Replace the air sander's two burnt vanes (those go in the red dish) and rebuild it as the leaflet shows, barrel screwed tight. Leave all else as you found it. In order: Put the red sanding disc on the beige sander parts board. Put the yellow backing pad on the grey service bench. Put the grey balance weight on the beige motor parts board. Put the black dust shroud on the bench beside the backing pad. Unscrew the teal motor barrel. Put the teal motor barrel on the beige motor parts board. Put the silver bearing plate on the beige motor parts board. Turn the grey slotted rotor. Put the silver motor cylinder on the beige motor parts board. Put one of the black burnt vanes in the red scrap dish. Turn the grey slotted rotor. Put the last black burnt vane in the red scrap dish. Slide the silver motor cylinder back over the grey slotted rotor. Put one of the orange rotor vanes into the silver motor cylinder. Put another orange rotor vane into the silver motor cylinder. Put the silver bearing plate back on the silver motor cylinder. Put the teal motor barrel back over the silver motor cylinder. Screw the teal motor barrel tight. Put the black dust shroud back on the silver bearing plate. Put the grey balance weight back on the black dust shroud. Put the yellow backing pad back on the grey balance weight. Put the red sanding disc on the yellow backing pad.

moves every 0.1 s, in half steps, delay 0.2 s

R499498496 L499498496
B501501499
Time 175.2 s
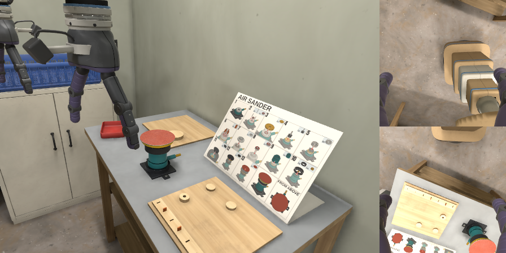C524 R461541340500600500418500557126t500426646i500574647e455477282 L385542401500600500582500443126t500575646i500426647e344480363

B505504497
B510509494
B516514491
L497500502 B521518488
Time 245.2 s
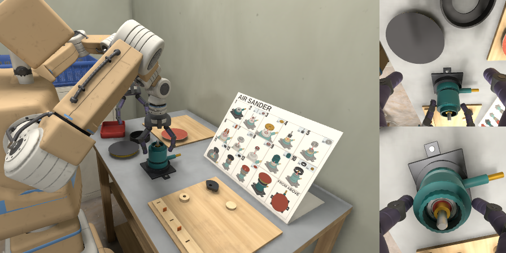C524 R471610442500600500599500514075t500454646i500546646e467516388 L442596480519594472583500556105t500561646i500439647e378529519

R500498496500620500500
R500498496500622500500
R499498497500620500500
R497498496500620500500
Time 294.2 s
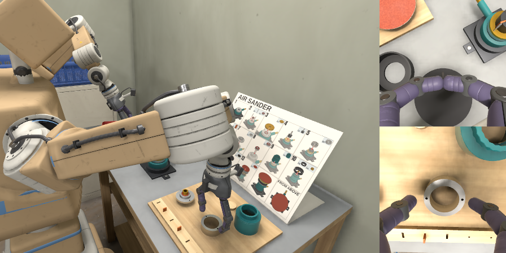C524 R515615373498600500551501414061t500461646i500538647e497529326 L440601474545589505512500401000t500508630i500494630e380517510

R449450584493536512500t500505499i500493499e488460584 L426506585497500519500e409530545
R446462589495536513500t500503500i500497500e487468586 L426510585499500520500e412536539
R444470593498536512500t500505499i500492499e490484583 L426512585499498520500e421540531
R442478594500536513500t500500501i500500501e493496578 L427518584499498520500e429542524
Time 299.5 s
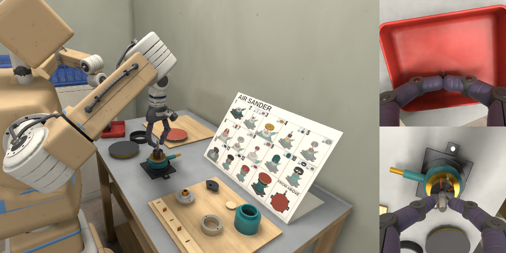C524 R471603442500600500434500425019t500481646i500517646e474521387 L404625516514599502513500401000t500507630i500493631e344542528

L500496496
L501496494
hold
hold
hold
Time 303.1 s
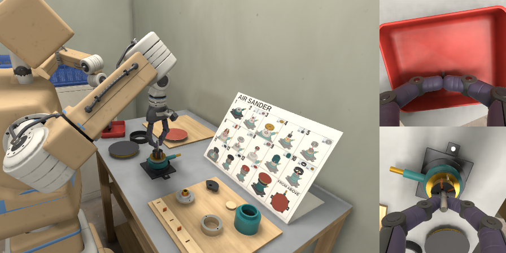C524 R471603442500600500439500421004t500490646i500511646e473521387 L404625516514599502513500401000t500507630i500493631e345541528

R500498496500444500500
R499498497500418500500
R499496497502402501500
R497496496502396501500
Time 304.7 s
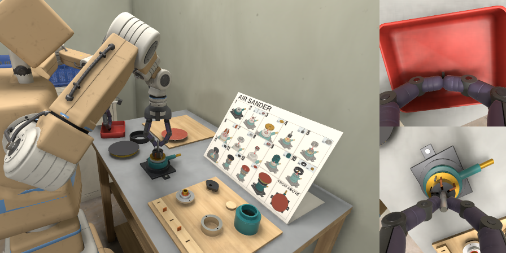C524 R471603442499600500599501513004t500490646i500511646e464512386 L404625516514599502513500401000t500507630i500493631e345541528

Lt500502500i500498500
Lt500505500i500494500
hold
hold
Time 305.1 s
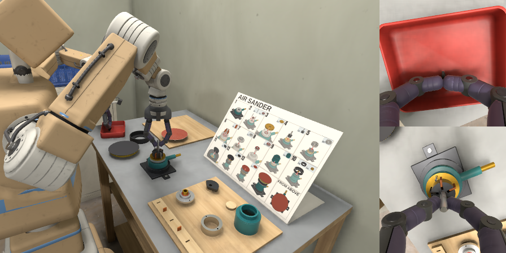C524 R472603442499600500599501515004t500490646i500511646e465512386 L404625516514599502513500401001t500509630i500492631e345541528

hold
Lt500501500
Rt500505498i500492497
Rt500499500i500499500
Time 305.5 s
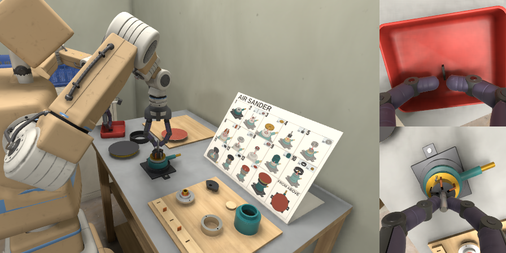C524 R471603442499600500599501515004t500490646i500511646e465512386 L404625516514599502513500401008t500513630i500488631e345541528

Rt500498500i500502500
Rt500496500i500504500
Rt500496500i500505500
Ri500503500
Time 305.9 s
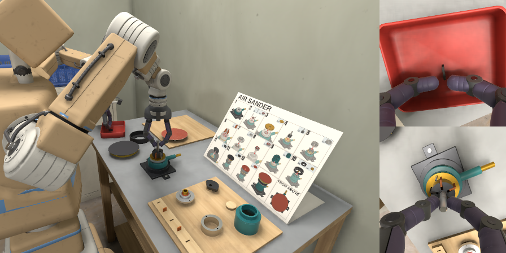C524 R471603442499600500599501515009t500487646i500513646e465512386 L404625516514599502513500401009t500513630i500488631e345541528

Rt500497500
hold
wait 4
L497476496
L497454496
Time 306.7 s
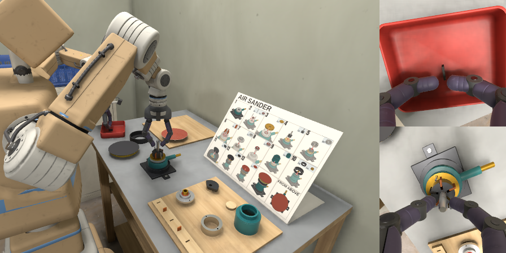C524 R472603442499600500599501515016t500483646i500516647e465512386 L404625516514599502513500401009t500513630i500488631e345541528

L497442494500500496500
R499496497 L499442488500500491500
R499482497 L516450465501502489500e496474491
R500466496t500495500i500506500 L535460442501502489500
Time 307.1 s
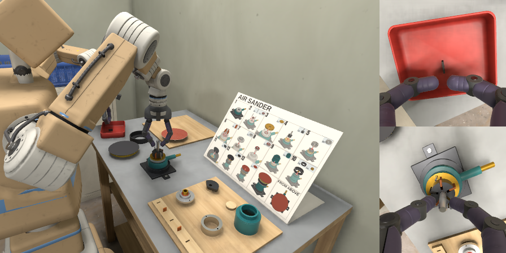C524 R472603442499600500599501515016t500483646i500516647e464512386 L403616515517599502514500401009t500513630i500488631e340539526

R502466492500506500500t500483500i500518500 L552470423500502487500
R506476489498516499500t500483500 L557480413500504487500
R516486482494538499500 L560486412500504487500
R527492471490558502500 L560488412500504487500e583458476
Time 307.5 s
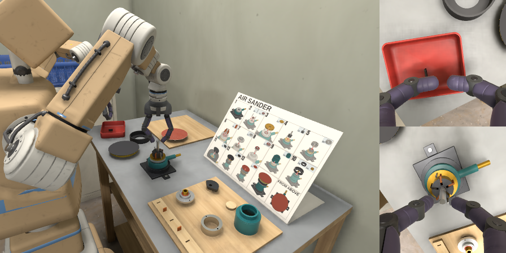C524 R472598441499600500599501511035t500473647i500525647e463509384 L412608503526597503512500401009t500513630i500488631e350530524

R529496466487568502500 L563490411498504486500e587458467
R530498464487570502500 L563490411498502486500
R532498465489572503500 L563492411500502487500
R533498463490572506500 L564496412500504487500
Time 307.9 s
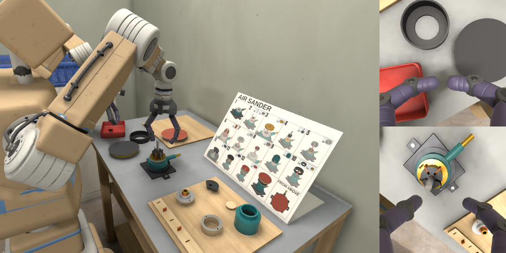C524 R478596436497600493595501469052t500465646i500534647e467511384 L426606485534594503510500400009t500513630i500488631e369520517

R533498463489572508500 L564496412498504486500
R531500462491572509500 L563496414499504484500e583488433
R531500462493572510500 L565498415501502485500e580492425
R531500462493570510500 L566500417501502485500e574502424
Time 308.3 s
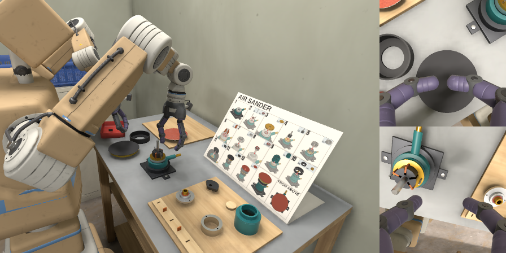C524 R485596429487599490565501424052t500465646i500534647e474514380 L440606466543590503508499400009t500513630i500488631e390516503

R531500462494570511500 L568502418501502485500e569510425
R531498462497570510500 L567504424501504485500e560514430
R531500462499570511500 L558506442500502487500
R531500462501570512500 L546508459500502487500
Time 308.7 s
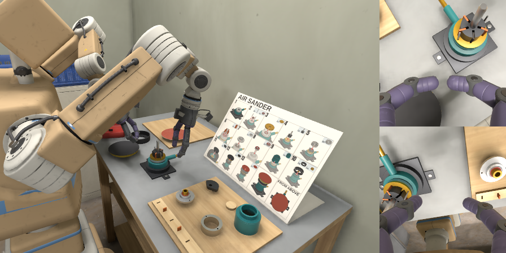C524 R492597421475597496517501401052t500465646i500534647e485518370 L455606449552586503506500400009t500513630i500488631e405517486

R526498468502562510500 L533510481501502485500
R518498474501550507500 L518512496500500487500
R507498486500528504500 L505506503500500491500
L499500502
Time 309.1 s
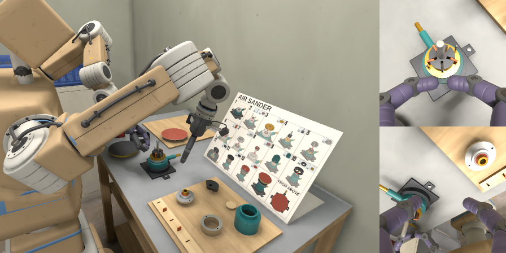C524 R499597414469594511468501405052t500465646i500534647e494524355 L465609441559580503505501400009t500513630i500488631e411520480

hold
R496498500500500500500
hold
hold
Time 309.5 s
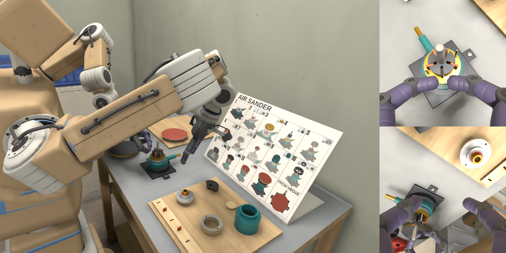C524 R499597413468594514461500408052t500465646i500534647e495524354 L465610442561579503505501400009t500513630i500488631e411521479

R497496501 L497498501
hold
L496498503
L495498504
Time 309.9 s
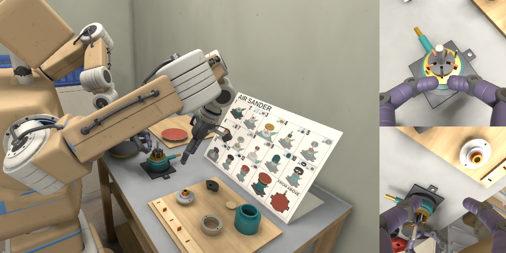C524 R500597413468594514460500408052t500465646i500534647e495524354 L465610442561579503505501400009t500513630i500488631e411521479

hold
hold
L496498500
hold
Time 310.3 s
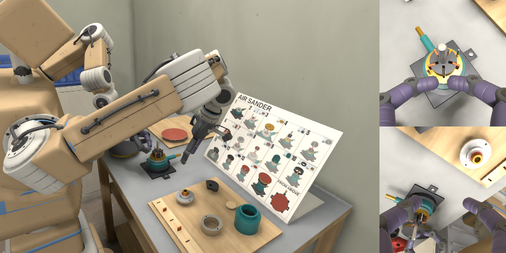C524 R500597413468594514460500408052t500465646i500534647e495524354 L465610442561579503505501400009t500513630i500488631e411521480

L498500499
L503504499
L505508498
L505510498
L503506499
L500502500
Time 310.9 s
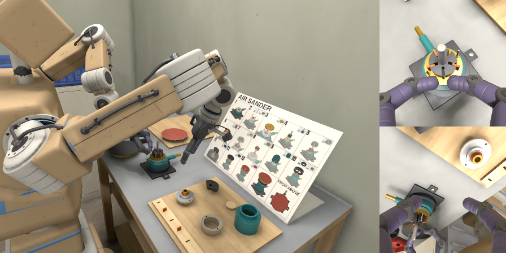C524 R500597413468594514460500408052t500465646i500534647e495524354 L466611442561579504505501400009t500513630i500488631e412523480

hold
L497498501i500499500
Lt500495500i500505500
hold
hold
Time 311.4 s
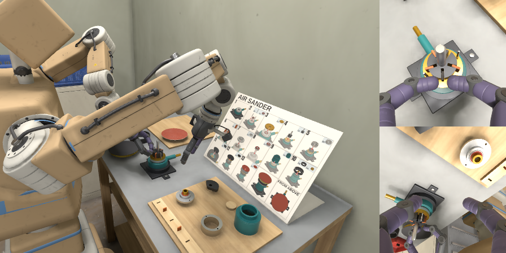C524 R500597413468594514460500408052t500465646i500534647e495524354 L467612442561579504505501400009t500513630i500488631e412523480

Lt500496500i500505500
Li500504500
Lt500497500
Lt500500499i500503498
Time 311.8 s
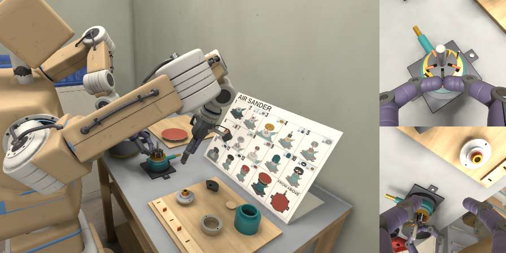C524 R500597413468594514460500408052t500465646i500534647e495524354 L467612442561579503505501400000t500507630i500493631e412523480

Lt500497497i500507495
Lt500495496i500510493
hold
hold
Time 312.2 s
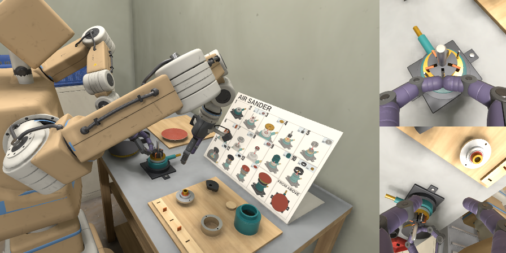C524 R500597413468594514460500408052t500465646i500534647e495524354 L467612442561579503505501400000t500508629i500493630e412523480

Li500510494
L496496500
L493492501
L487486500
L482482500
L482482500
hold
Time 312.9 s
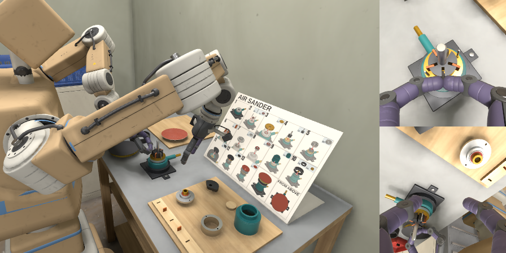C524 R500597413468594514460500408052t500465646i500534647e495524354 L465611442561579503505501400000t500508630i500493630e411521480

hold
hold
L496498500
L496496500
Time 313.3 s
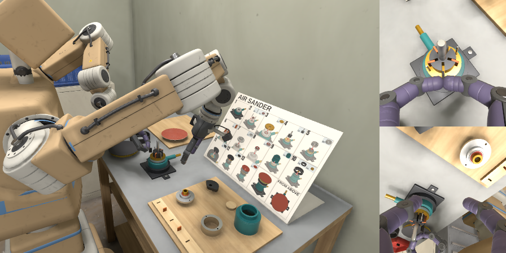C524 R500597413468594514460500408052t500465646i500534647e495524354 L464609442561579503505501400000t500508630i500494630e410520480

L493486510
L489474526
L474468545498498504500
L460468563499498511500
L448474574499498515500
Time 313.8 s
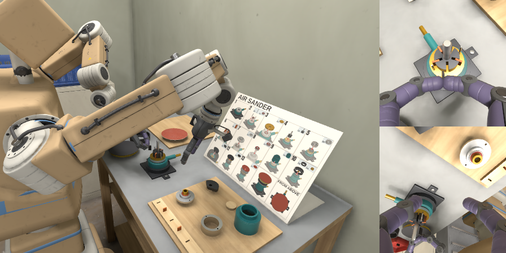C524 R500597413468594514460500408052t500465646i500534647e495524354 L462606446561579503505500400000t500508630i500494630e406517486

L436482579500496518500e425488578
L430488581500496518500e421494574
R496498498 L429490584500498518500e414504574
L429494584500498518500
